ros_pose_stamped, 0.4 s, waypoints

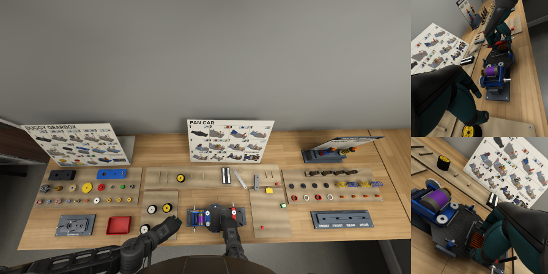R 76 -96 56, -1 0 -100, 100 1 -1, 18, tips 14 23 124, 15 66 125, 7 45 64, -10 42 56. L 80 145 111, 0 1 -100, -58 81 1, 17, tips 15 -24 124, 15 -70 125, 6 -43 74, -10 -40 66. Base. Head 0 69. Camera 216 0 886, 36 0 -93, 0 -100 0
right_pose: {position: {x: 0.0761, y: -0.0962, z: 0.0556}, orientation: {x: -0.703, y: -0.711, z: 0.005, w: 0.003}}
right_gripper: {position: 0.0177}
right_thumb: {thumb_x: 0.0145, thumb_y: 0.0225, thumb_z: 0.1243}
right_index: {index_x: 0.0149, index_y: 0.0657, index_z: 0.1252}
right_middle: {middle_x: 0.0066, middle_y: 0.0447, middle_z: 0.0636}
right_ring: {ring_x: -0.0099, ring_y: 0.0422, ring_z: 0.0557}
left_pose: {position: {x: 0.0801, y: 0.1446, z: 0.1108}, orientation: {x: -0.304, y: 0.953, z: 0.003, w: 0.000}}
left_gripper: {position: 0.0175}
left_thumb: {thumb_x: 0.0149, thumb_y: -0.0240, thumb_z: 0.1242}
left_index: {index_x: 0.0152, index_y: -0.0697, index_z: 0.1254}
left_middle: {middle_x: 0.0062, middle_y: -0.0433, middle_z: 0.0739}
left_ring: {ring_x: -0.0098, ring_y: -0.0403, ring_z: 0.0658}
base: {forward: 0.0000, left: 0.0000, turn_left: 0.000}
head: {pan: -0.002, tilt: 1.201}

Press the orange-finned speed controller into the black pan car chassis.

right_pose: {position: {x: 0.0771, y: -0.0967, z: 0.0464}, orientation: {x: -0.703, y: -0.711, z: 0.008, w: 0.002}}
right_gripper: {position: 0.0031}
right_thumb: {thumb_x: 0.0148, thumb_y: 0.0280, thumb_z: 0.1238}
right_index: {index_x: 0.0154, index_y: 0.0611, index_z: 0.1246}
right_middle: {middle_x: 0.0066, middle_y: 0.0447, middle_z: 0.0626}
right_ring: {ring_x: -0.0099, ring_y: 0.0432, ring_z: 0.0557}
left_pose: {position: {x: 0.0804, y: 0.1445, z: 0.1108}, orientation: {x: -0.305, y: 0.952, z: 0.004, w: 0.000}}
left_thumb: {thumb_x: 0.0152, thumb_y: -0.0242, thumb_z: 0.1244}
left_index: {index_x: 0.0151, index_y: -0.0691, index_z: 0.1253}
left_middle: {middle_x: 0.0061, middle_y: -0.0435, middle_z: 0.0741}
left_ring: {ring_x: -0.0099, ring_y: -0.0410, ring_z: 0.0650}
head: {pan: -0.005, tilt: 1.201}
